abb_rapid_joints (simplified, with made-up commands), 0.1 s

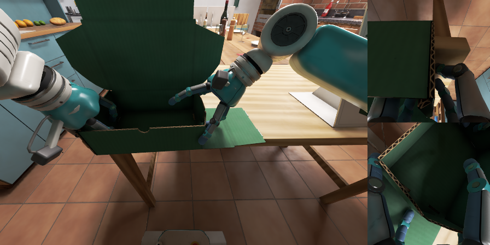R joints 35 26 -39 103 68 -76 52, 402 -31 811, -4 64 -77, 100 6 0, 126, tips 0 -83 118, 72 0 123, 0 87 115, -45 0 122. L joints 35 48 -56 133 29 -93 34, 379 196 803, 44 -2 -90, -66 67 -34, 22, tips 0 18 123, 20 0 123, 0 -17 123, -20 0 123. Torso joints 415. Base. Head 0 43. Camera 159 0 1012, 73 0 -68, 0 -100 0
T_ROB_R: MoveAbsJ [35.4,26.4,-39.3,102.8,68.2,-76.3,51.5], v10, fine, tool0;
T_ROB_R: g_MoveTo 126.1;
T_ROB_R: Set_thumb [0.0,-82.6,117.9];
T_ROB_R: Set_index [72.2,0.0,123.3];
T_ROB_R: Set_middle [0.0,87.4,115.4];
T_ROB_R: Set_ring [-45.2,0.0,121.9];
T_ROB_L: MoveAbsJ [35.4,47.6,-56.0,132.7,29.5,-93.4,33.9], v10, fine, tool0;
T_ROB_L: g_MoveTo 21.8;
T_ROB_L: Set_thumb [0.0,17.7,123.2];
T_ROB_L: Set_index [20.1,0.0,122.5];
T_ROB_L: Set_middle [0.0,-17.5,123.5];
T_ROB_L: Set_ring [-19.6,0.0,122.9];
Set_torso [415.1];
Set_base [0.0,0.0,0.0];
Set_head [0.1,43.0];

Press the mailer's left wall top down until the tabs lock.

T_ROB_R: MoveAbsJ [35.3,26.2,-39.5,102.4,67.9,-76.0,51.4], v20, fine, tool0;
T_ROB_R: Set_thumb [0.0,-76.6,121.0];
T_ROB_R: Set_index [71.9,0.0,123.4];
T_ROB_R: Set_middle [0.0,81.6,119.1];
T_ROB_R: Set_ring [-53.5,0.0,122.1];
T_ROB_L: MoveAbsJ [35.3,47.2,-56.0,132.8,29.1,-94.3,34.9], v20, fine, tool0;
T_ROB_L: g_MoveTo 14.7;
T_ROB_L: Set_thumb [0.0,15.7,122.2];
T_ROB_L: Set_index [17.1,0.0,121.5];
T_ROB_L: Set_middle [0.0,-12.5,121.5];
T_ROB_L: Set_ring [-15.6,0.0,121.9];
Set_base [0.2,0.0,0.0];
Set_head [0.0,42.9];
